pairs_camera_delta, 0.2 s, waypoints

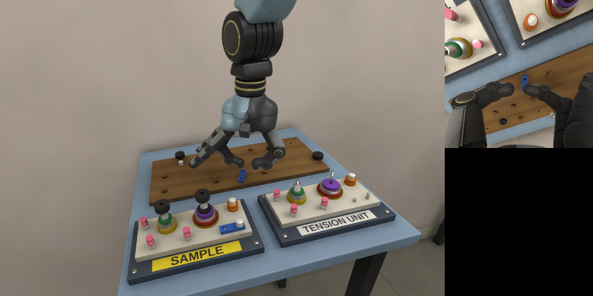R 60 41 567, 3 86 51, -97 -9 22, 16, tips 0 -21 158, 30 123 158, 0 19 160, -30 125 157. Base. Camera 382, -8 -86 -50

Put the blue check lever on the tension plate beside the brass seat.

position x=-11 y=+9 z=+19 rotation rx=+0.0 ry=-0.9 rz=-0.4 grip=+1 thumb thumb_x=+0 thumb_y=+0 thumb_z=+1 index index_x=+0 index_y=+2 index_z=-2 middle middle_x=+0 middle_y=+0 middle_z=+0 ring ring_x=+0 ring_y=+0 ring_z=+0
